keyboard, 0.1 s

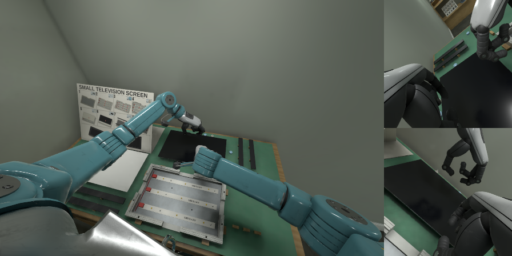R 25 525 324, -10 99 3, 17 -1 99, 11, tips 18 28 107, 17 66 108, 7 43 74. L 8 503 472, 6 100 0, -100 6 1, 11, tips 18 -28 106, 18 -66 108, 6 -43 74. Base. Head 25 44. Camera 598, 0 69 72, 100 0 0

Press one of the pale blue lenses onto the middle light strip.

R> d22 f2 w13 L> x1
